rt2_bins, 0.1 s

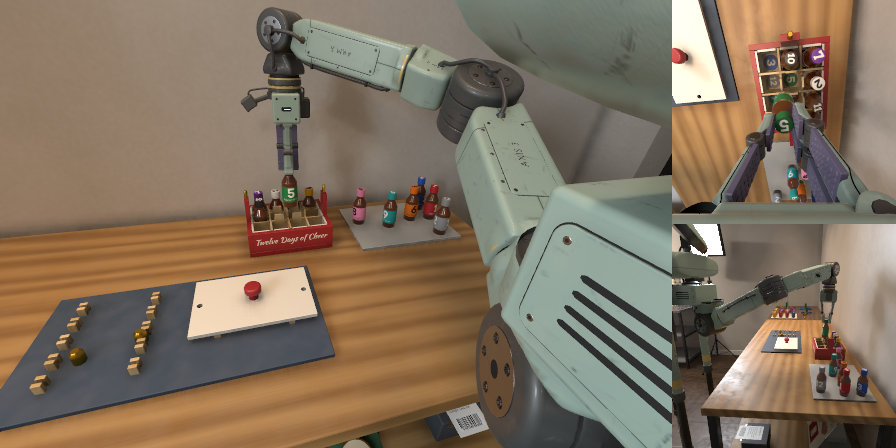R 782 148 194, -1 0 -100, 100 -9 -1, 20. Base. Camera 131 222 418, 83 -24 -50, -26 -97 3

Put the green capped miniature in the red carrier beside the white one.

0 131 134 125 128 128 128 233 128 128 128
